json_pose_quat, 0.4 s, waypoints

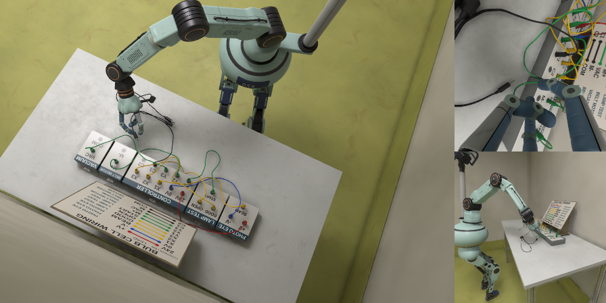R 374 -460 88, 63 28 -73, 77 -33 54, 33, tips 0 28 102, 20 11 147, -19 11 147. Base. Camera 889 -211 1531, -31 8 -95, -9 99 11
{"arm": {"position": [0.374, -0.460, 0.088], "rotation": [0.091, 0.734, 0.571, 0.358], "gripper": 0.033, "thumb": [0.000, 0.028, 0.102], "index": [0.020, 0.011, 0.147], "middle": [-0.019, 0.011, 0.147]}, "base": [0.000, 0.000, 0.000]}

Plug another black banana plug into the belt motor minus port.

{"arm": {"position": [0.367, -0.471, 0.081], "rotation": [0.118, 0.643, 0.687, 0.319], "thumb": [0.000, 0.029, 0.102], "index": [0.021, 0.011, 0.146], "middle": [-0.020, 0.011, 0.148]}}
